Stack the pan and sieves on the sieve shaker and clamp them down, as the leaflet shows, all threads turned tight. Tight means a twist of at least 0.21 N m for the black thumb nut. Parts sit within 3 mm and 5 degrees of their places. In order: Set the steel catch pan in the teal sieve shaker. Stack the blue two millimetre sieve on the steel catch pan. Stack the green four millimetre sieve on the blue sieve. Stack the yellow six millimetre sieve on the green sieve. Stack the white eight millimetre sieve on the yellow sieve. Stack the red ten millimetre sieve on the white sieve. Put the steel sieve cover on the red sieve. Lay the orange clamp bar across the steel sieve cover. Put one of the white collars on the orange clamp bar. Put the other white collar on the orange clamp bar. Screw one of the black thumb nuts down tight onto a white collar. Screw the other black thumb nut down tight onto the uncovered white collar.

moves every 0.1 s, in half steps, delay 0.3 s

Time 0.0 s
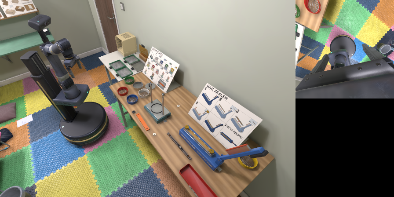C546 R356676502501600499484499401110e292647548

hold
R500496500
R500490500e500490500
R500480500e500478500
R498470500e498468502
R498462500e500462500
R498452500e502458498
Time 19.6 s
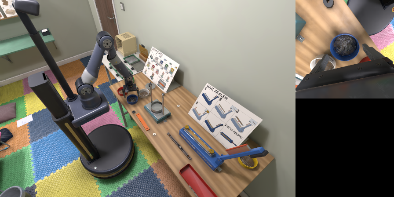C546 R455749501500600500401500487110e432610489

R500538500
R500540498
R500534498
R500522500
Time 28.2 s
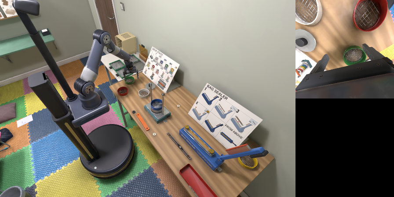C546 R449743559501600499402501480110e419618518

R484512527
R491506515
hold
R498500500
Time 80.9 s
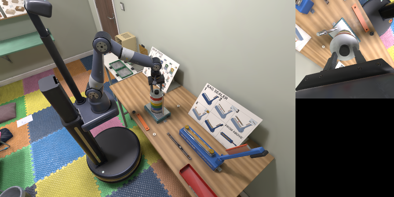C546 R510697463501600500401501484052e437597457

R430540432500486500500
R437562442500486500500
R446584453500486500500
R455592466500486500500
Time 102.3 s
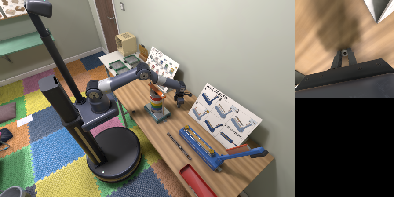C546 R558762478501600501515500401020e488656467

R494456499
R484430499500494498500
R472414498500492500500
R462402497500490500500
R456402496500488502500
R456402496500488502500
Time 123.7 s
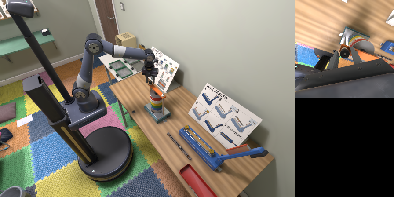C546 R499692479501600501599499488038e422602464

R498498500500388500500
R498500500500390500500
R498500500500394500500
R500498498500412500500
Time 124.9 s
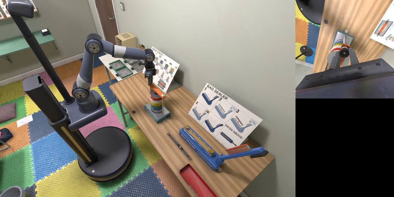C546 R500692479501600500547500588027e422602465

R500498502502612500500
R500498502502610498500
R500498502500610498500
R500498502500610498500
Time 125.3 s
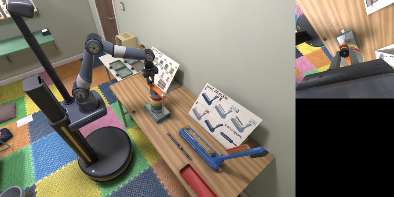C546 R499692479501600500597499525027e422602464

R502500502502612498500
R502500502502610498500
R502500502500612498500
R502500502500610498500
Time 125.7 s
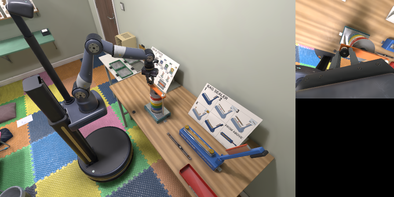C546 R499692479501600500589499454027e422602465

R502500502500610498500
R502500500500612498500
R502500500500610498500
R502500500500610498500
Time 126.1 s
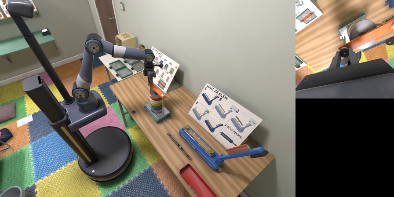C546 R499692479500600500527500404027e422602465

R502500500500610498500
R502500498500610500500
R502500498500610500500
R502500498498612500500
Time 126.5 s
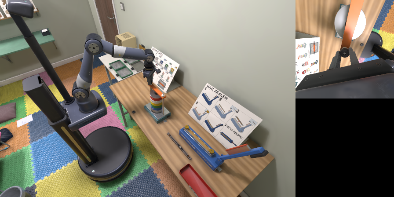C546 R499692479501600501447501415027e422602465

R502500498498608500500
R500500498500580500500
R500500498500550500500
R500500498500540500500
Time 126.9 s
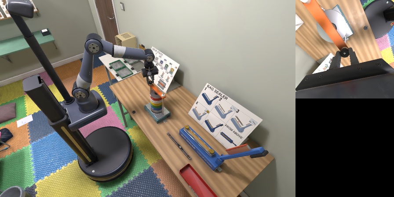C546 R499692479501600501402501481027e422602465

R500500498500536500500
R500500498500538500500
R500500498500542500500
R500500498500566500500
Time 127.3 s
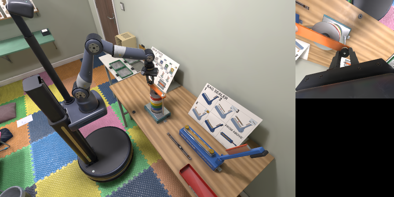C546 R499692479501600500404501528027e422602465

R500500498500590500500
R498500498500586500500
R498500498500562500500
R498500500500534500500
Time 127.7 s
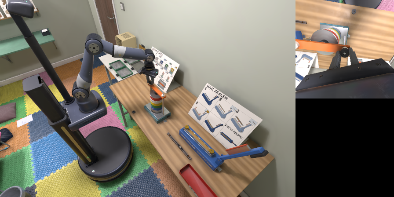C546 R499692479501600500420501560027e422602465

hold
hold
hold
R498498500500478500511
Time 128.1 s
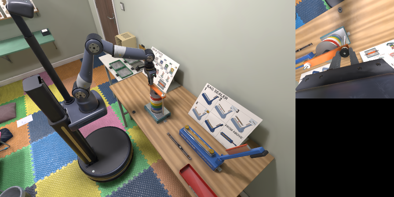C546 R500692479501600500458500591027e422602465

R498498500500450500500
R498498498500422500500
R500500498500400500500
R500500500500394500500
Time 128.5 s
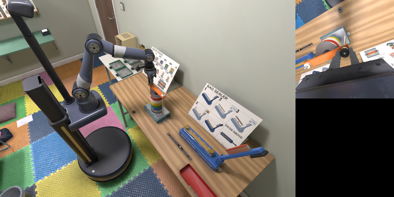C546 R499692479501600500452500588033e422602465

R498500500500388500500
R498498500500390500500
R498498498500388500500
R500498498500388500500
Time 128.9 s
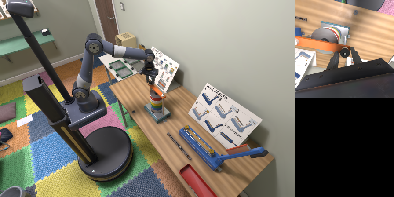C546 R500692479501600500408501538038e422602465

R498498498500390500500
R498500500500388500500
R498500500500388500500
R498500500500390500500
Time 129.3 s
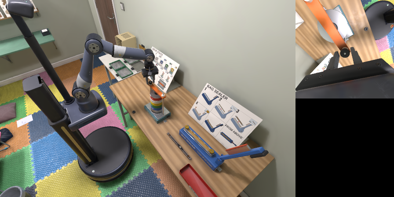C546 R500692479501600500414501449038e422602465

R498498498500390500500
R500498498500390500500
R500498500498390500500
R498500500498390500500
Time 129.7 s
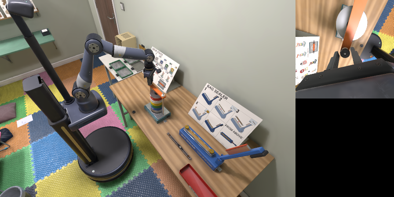C546 R499692479501600500480501402038e422602464

R498498500500390500500
R498498498500390500500
R500498498500388500500
R498500500500386500500
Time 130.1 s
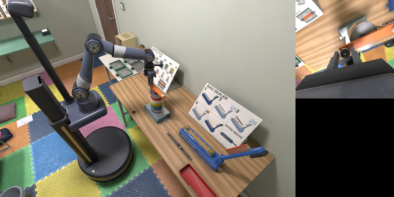C546 R499692479501600500558499419038e422602465

R498500500500390500500
R498498500500388500500
R500498498500388500500
R500500498500388500500
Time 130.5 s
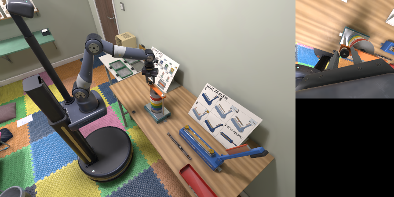C546 R499692479501600500598499478038e422602465

R498500500500390500500
R498498500500388498500
R498498500500392498500
R498498498500412500500
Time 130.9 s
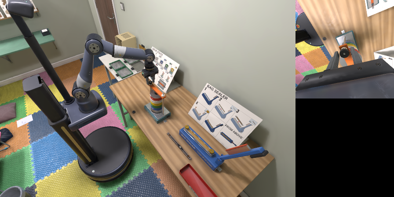C546 R500692479500600500576499565038e423602465

R498500498500442500479
R500500500500490500500
R500498500500536500500
R500498500500574500500
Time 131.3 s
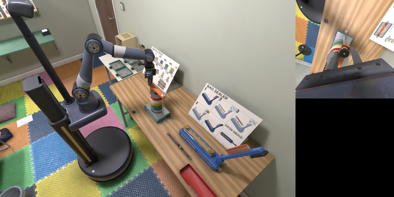C546 R499692479501600500515500599038e422602464

R500498500500600500500
R500498500500610500500
R500498500500614500500
R500498502500614500500
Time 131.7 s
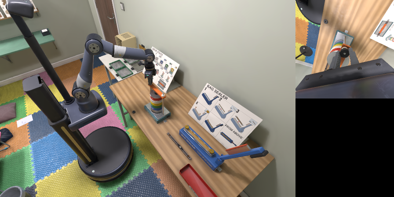C546 R499692479501600500538500593027e422602465

R500498502500614500500
R500498502500614500500
R500498502500610500500
R500498502500610500500
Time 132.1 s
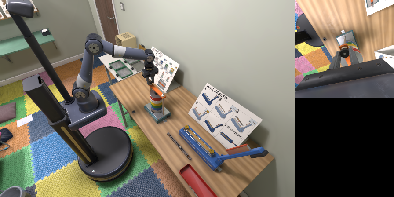C546 R499692479501600500597499525027e422602464

R500498502500612500500
R502498502500612498500
R502498502500612498500
R502498500500610498500
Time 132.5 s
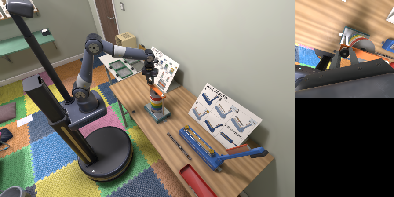C546 R499692479501600500589500455027e422602464

R502498500500612500500
R502498500500612500500
R502498500500606498500
R502498500500580498500
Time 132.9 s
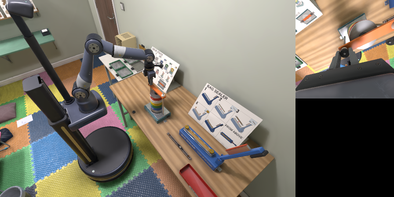C546 R499692479501600500527500404027e422602465

R502498500500556500500
R502498500500540500500
R502498500500538498500
R502498500500538500500
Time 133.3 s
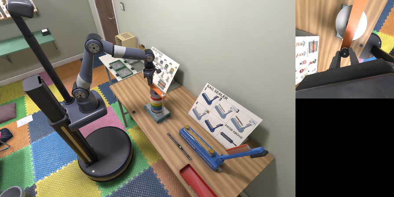C546 R499692479501600500456501410027e422602465

R502498500500544500500
R502498500500568500500
R502500500500594500500
R502500500498610500500
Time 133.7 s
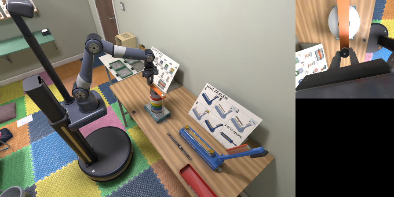C546 R499692479501600501429501430027e422602465

R500500498500606500500
R500500498500582500500
R500500498500554500500
R500498500500540500500
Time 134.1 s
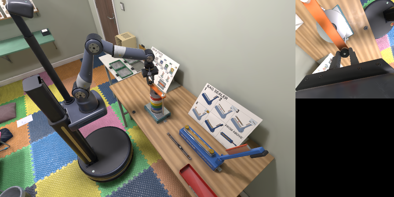C546 R499693479501600500402501481027e422602465

R500498500500538500500
R500498500500538500500
R500500500500542500500
R500500500500566500500
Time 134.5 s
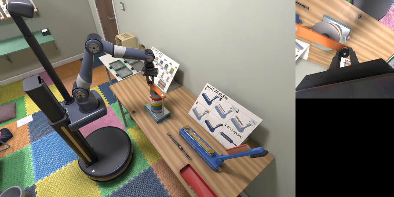C546 R499693479501600500404501528027e422602465

R500500500500592500500
R500500500500584500500
R500500500500564500500
R500498500500536500500
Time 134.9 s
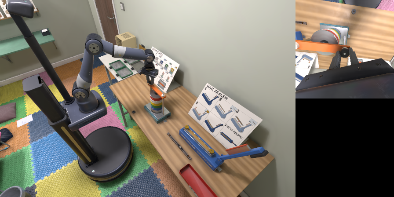C546 R499693479501600500427500568027e422602465

hold
hold
R500498500500476500511
R500498500500450500500
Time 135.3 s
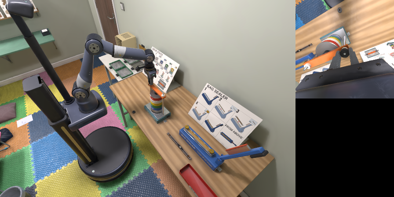C546 R499693479501600500459500591027e422602465

R500498500498420498500
R498500498498400500500
R498500498500392500500
R498500500500388500500
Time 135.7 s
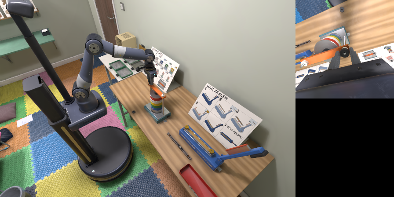C546 R500692479501600500438500578038e422602465

R498498500500388500500
R498498500500390500500
R498500498500388500500
R498500498500388500500
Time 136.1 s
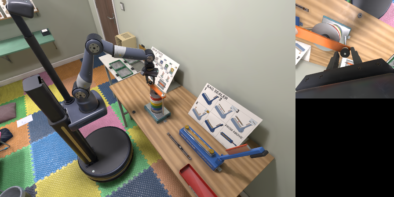C546 R500693479501600500402501518038e422602465

R498498498500390500500
R498498500500390500500
R498498500500390500500
R498500500500390500500
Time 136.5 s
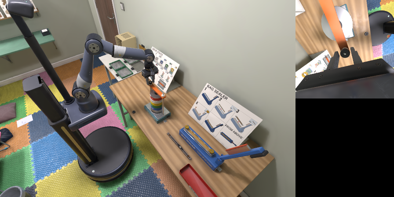C546 R500693479501600500427501432038e422602465

R500500498498388500500
R500500498498388500500
R498498500500388500500
R498498500500390500500
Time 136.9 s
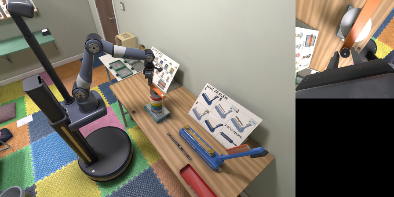C546 R499692479501600501489501401038e422602464

R498498500500390500500
R498500500500388500500
R498500498500388500500
R500498498498390500500
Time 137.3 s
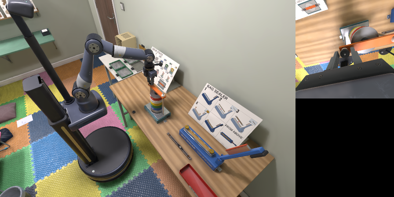C546 R499693479501600500566500425038e422602465

R500498500498390500500
R498498500500388500500
R498500498500390500500
R498498498500388500500
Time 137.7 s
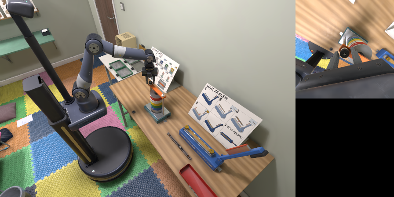C546 R500692479501600500600499509038e422602465

R500498500500388500500
R500498500500394500500
R498500500500414500500
R498500500500442500479
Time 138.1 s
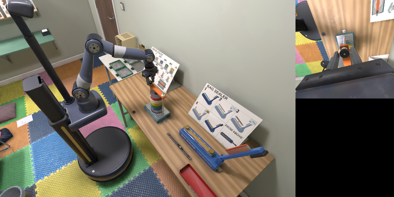C546 R499693479501600500560500580038e422602465

R498498498500488500500
R500498498500536500500
R500498500502576498500
R500498500502600498500
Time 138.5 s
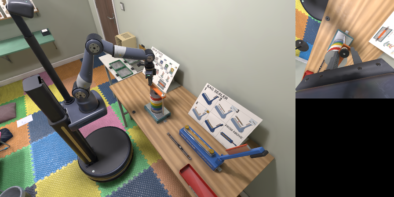C546 R499693479501600500511500599032e423602465

R500498500500608500500
R500498500500612500500
R500498502500612500500
R500498502500610500500
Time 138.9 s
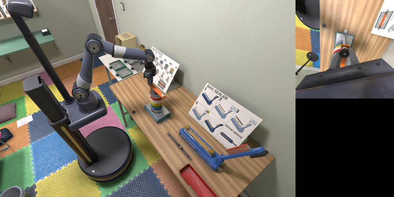C546 R499693479501600500564499577028e422602465

R500498502500610500500
R500498502500612500500
R500498502500610498500
R500498502500612498500
